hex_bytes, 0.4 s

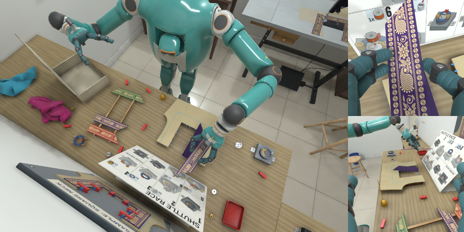R -331 506 542, 80 16 -58, -59 -1 -81, 126, tips 0 -75 146, 12 74 147, -12 74 147. L 99 676 127, -46 77 -43, -68 1 73, 41, tips 0 30 145, 12 -26 146, -12 -30 147. Base. Camera 858, 0 91 41, 100 0 0

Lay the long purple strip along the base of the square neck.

8008008008008008000008008008008008008008008008007FB8017FD800800800CB080080080080080080080080080073B991747
